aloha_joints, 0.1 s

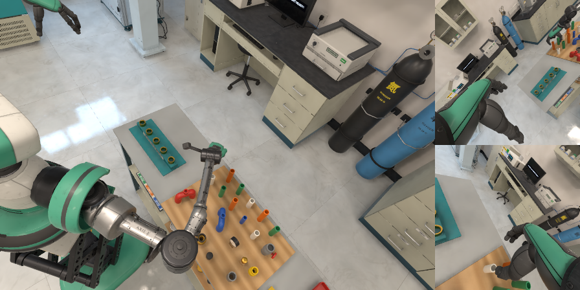R joints 87 107 -87 114 83 -50 13, 401 -493 198, 1 0 -100, 100 -7 1, 61, tips 15 7 124, 24 82 126, 6 86 125, -10 40 66, -21 39 60. L joints 103 23 -33 71 80 -114 -3, 480 133 565, 0 0 -100, -62 78 0, 96, tips 15 12 123, 21 -106 124, 4 -106 125, -13 -107 122, -28 -104 102. Torso joints 332. Base. Camera -155 -541 1111, 57 4 -82, 27 -95 15
[1.797, 0.408, -0.575, 1.248, 1.400, -1.986, -0.060, 1.00, 0.015, 0.012, 0.123, 0.021, -0.106, 0.124, 0.004, -0.106, 0.125, -0.013, -0.107, 0.122, -0.028, -0.104, 0.102, 1.511, 1.870, -1.521, 1.981, 1.442, -0.873, 0.235, 0.64, 0.015, 0.007, 0.124, 0.024, 0.082, 0.126, 0.006, 0.086, 0.125, -0.010, 0.040, 0.066, -0.021, 0.039, 0.060, 0.332, 0.000, 0.000, 0.000]

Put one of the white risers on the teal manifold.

[1.797, 0.408, -0.575, 1.247, 1.400, -1.986, -0.061, 1.00, 0.015, 0.012, 0.123, 0.021, -0.106, 0.124, 0.004, -0.106, 0.125, -0.013, -0.107, 0.122, -0.028, -0.104, 0.102, 1.448, 1.885, -1.603, 1.961, 1.384, -0.735, 0.266, 0.45, 0.015, 0.019, 0.124, 0.024, 0.077, 0.126, 0.006, 0.078, 0.125, -0.010, 0.040, 0.067, -0.021, 0.039, 0.060, 0.331, 0.000, 0.000, 0.000]
